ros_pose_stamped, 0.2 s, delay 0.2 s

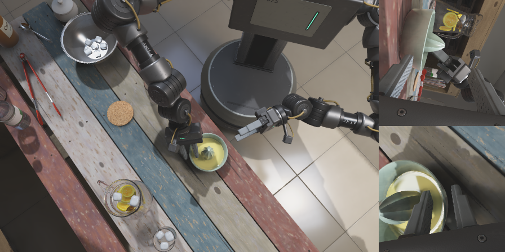R 613 -193 36, 42 34 -84, 33 -92 -20, 27. L 518 -51 75, 66 -75 -3, 2 -2 100, 76. Camera 787 -155 1073, -25 -6 -97, -25 97 0
right_pose: {position: {x: 0.6133, y: -0.1928, z: 0.0360}, orientation: {x: -0.950, y: -0.139, z: -0.242, w: 0.143}}
right_gripper: {position: 0.0267}
left_pose: {position: {x: 0.5179, y: -0.0513, z: 0.0754}, orientation: {x: 0.672, y: 0.254, z: 0.243, w: 0.651}}
left_gripper: {position: 0.0760}

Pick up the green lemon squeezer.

right_pose: {position: {x: 0.6130, y: -0.1931, z: 0.0360}, orientation: {x: -0.950, y: -0.139, z: -0.242, w: 0.143}}
right_gripper: {position: 0.0017}
left_pose: {position: {x: 0.5179, y: -0.0513, z: 0.0755}, orientation: {x: 0.672, y: 0.254, z: 0.244, w: 0.651}}
